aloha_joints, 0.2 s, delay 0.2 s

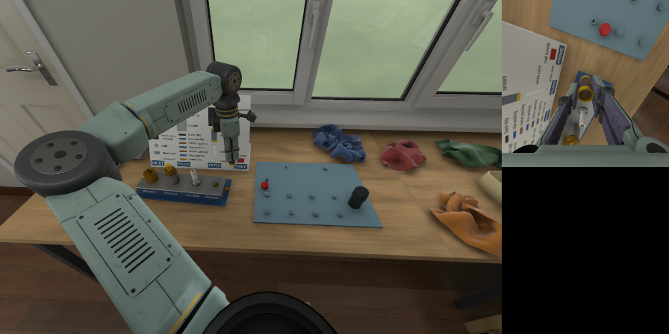R joints -70 108 87 93 72 92 38, 722 196 893, 1 0 -100, -88 -47 -1, 22. Torso joints 586. Base. Camera 236 18 1319, 70 16 -69, 22 -98 0
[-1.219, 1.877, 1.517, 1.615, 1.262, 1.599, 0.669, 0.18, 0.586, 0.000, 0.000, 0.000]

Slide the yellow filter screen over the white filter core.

[-1.390, 1.875, 1.487, 1.577, 1.266, 1.645, 0.867, 0.09, 0.586, 0.000, 0.000, 0.000]
